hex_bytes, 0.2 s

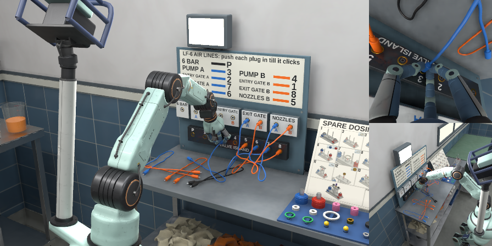R 134 710 1830, 29 86 43, -83 0 56, 4, tips 0 -20 145, 4 2 146, -5 2 147. Base. Camera 1677, -1 32 95, 100 3 0

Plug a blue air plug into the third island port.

7EC804819800800800B0D800800800800800800800800800800800800
